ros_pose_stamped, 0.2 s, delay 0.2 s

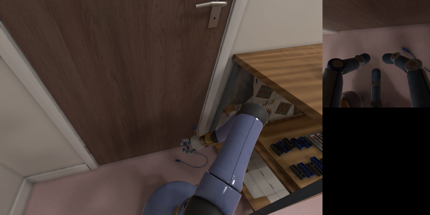R 476 -148 262, 37 55 -74, -39 -63 -67, 26, tips 0 -21 147, 18 11 147, -18 10 147. Base. Head -15 44. Camera 19 129 1109, 70 -19 -69, -26 -97 0
pose: {position: {x: 0.4755, y: -0.1475, z: 0.2619}, orientation: {x: -0.897, y: 0.261, z: -0.110, w: 0.340}}
gripper: {position: 0.0260}
thumb: {thumb_x: 0.0000, thumb_y: -0.0211, thumb_z: 0.1467}
index: {index_x: 0.0181, index_y: 0.0107, index_z: 0.1467}
middle: {middle_x: -0.0182, middle_y: 0.0104, middle_z: 0.1466}
base: {forward: 0.0000, left: 0.0000, turn_left: 0.000}
head: {pan: -0.263, tilt: 0.765}

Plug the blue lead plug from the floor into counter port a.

pose: {position: {x: 0.4754, y: -0.1644, z: 0.1682}, orientation: {x: -0.885, y: 0.280, z: -0.112, w: 0.353}}
gripper: {position: 0.0263}
index: {index_x: 0.0187, index_y: 0.0107, index_z: 0.1467}
middle: {middle_x: -0.0175, middle_y: 0.0104, middle_z: 0.1468}
base: {forward: 0.0000, left: 0.0001, turn_left: 0.000}
